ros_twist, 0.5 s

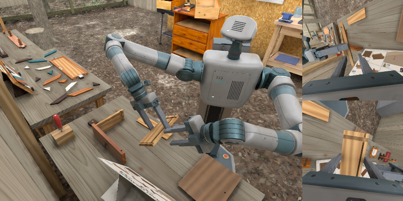R 487 -321 276, 21 54 -82, 32 75 58, 89. L 560 -261 311, -29 -73 -61, 32 53 -79, 46. Base. Camera 1086 -222 911, -77 -17 -62, -22 98 0

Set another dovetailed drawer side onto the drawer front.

right_twist: {linear: {x: -0.001, y: 0.001, z: 0.000}, angular: {x: 0.00, y: -0.01, z: 0.01}}
right_gripper: {position: 0.079}
left_twist: {linear: {x: -0.026, y: -0.083, z: -0.053}, angular: {x: 0.00, y: 0.07, z: 0.07}}
left_gripper: {position: 0.045}
cmd_vel: {linear: {x: 0.000, y: 0.000}, angular: {z: 0.000}}
